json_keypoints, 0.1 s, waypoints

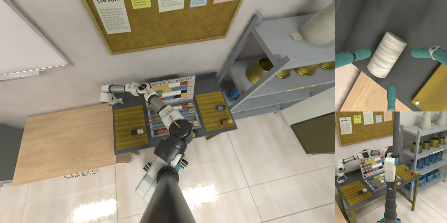R 736 -254 50, 26 -26 -93, -65 66 -37, 74, tips 0 -44 199, 38 22 199, -37 22 199. Base. Head -57 68. Camera 9 -55 1182, 20 -31 -93, -84 -55 0
{"arm": {"points": [704.5, -222.4, 161.3, 766.7, -284.6, 67.1, 705.2, -222.7, 32.4], "thumb": [0.0, -43.7, 199.1], "index": [37.7, 21.5, 199.4], "middle": [-37.0, 22.0, 199.0]}, "base": [0.0, 0.0, 0.000], "head": [-0.992, 1.185]}

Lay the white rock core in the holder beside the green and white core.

{"arm": {"points": [713.1, -230.9, 129.4, 776.2, -293.0, 35.6, 713.2, -231.6, 0.4], "thumb": [0.0, -43.4, 199.1], "index": [38.0, 21.6, 199.5], "middle": [-36.8, 22.0, 199.0]}, "base": [-0.1, -0.9, 0.000], "head": [-0.980, 1.184]}
